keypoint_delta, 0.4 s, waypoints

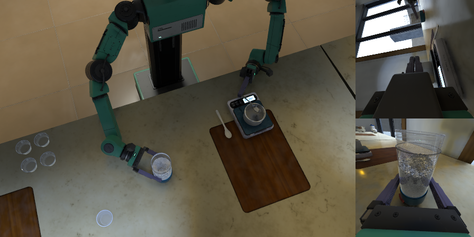R -62 1303 376, 90 24 -37, -38 0 -92, 74. L 269 1278 708, -44 -6 -90, 7 99 -11, 2. Camera 1363, 0 91 42, 100 0 0

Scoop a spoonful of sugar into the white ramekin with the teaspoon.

R500500500498500495503500506 L497496500502494499507503496
